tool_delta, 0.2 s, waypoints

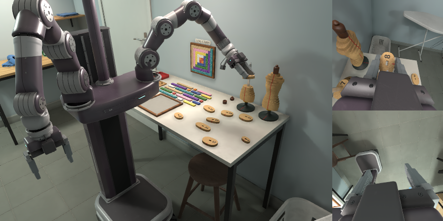R -391 509 584, 0 100 0, -74 0 -67, 94. L 394 471 1167, 47 57 -68, -79 -8 -61, 42. Base. Camera 1514, -3 49 87, 100 6 0

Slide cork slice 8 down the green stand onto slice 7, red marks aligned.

R500500500500500500500 L515453454500495506490 B500500500
